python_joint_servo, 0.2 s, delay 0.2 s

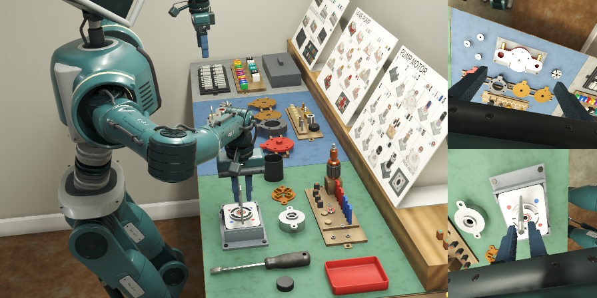R joints 101 71 -113 132 87 -75 -25, 331 -255 102, 0 7 -100, -100 8 0, 19. L joints 0 116 18 120 -59 91 -146, 326 349 303, 0 0 -100, 0 100 0, 110. Torso joints 428. Base. Camera 153 -1460 845, 10 89 -45, 98 -15 -8
right.servo_j([1.770, 1.234, -1.965, 2.297, 1.515, -1.311, -0.439])
right.gripper.move(0.019)
left.servo_j([-0.003, 2.031, 0.309, 2.092, -1.025, 1.584, -2.543])
left.gripper.move(0.110)
torso.move(0.428)
base.move(0.000, 0.000, 0.000)

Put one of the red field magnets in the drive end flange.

right.servo_j([1.799, 1.031, -1.976, 2.022, 1.614, -1.288, -0.562])
right.gripper.move(0.018)
left.servo_j([-0.002, 2.034, 0.313, 2.088, -1.019, 1.587, -2.545])
torso.move(0.426)
